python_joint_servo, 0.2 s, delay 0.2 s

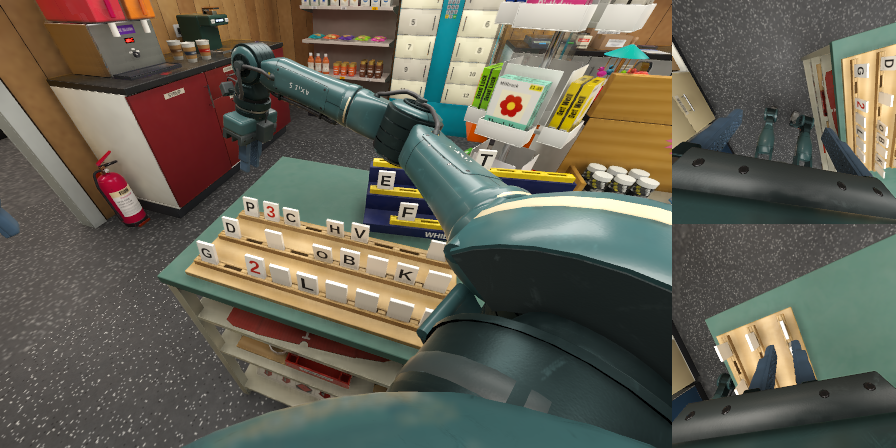R joints 88 38 -72 60 -95 90 2, 627 -286 175, 20 16 -97, 34 -93 -9, 22. L joints 124 28 -100 89 -60 97 -120, 448 107 306, 0 0 -100, 0 -100 0, 110. Torso joints 337. Base. Head -43 41. Camera 91 -57 473, 55 -51 -66, -68 -73 0
right.servo_j([1.533, 0.665, -1.255, 1.054, -1.663, 1.564, 0.031])
right.gripper.move(0.022)
left.servo_j([2.167, 0.485, -1.745, 1.556, -1.050, 1.692, -2.086])
left.gripper.move(0.110)
torso.move(0.337)
base.move(0.000, 0.000, 0.000)
head.move(-0.750, 0.722)

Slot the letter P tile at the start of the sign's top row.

right.servo_j([1.431, 0.611, -1.267, 0.982, -1.664, 1.448, -0.139])
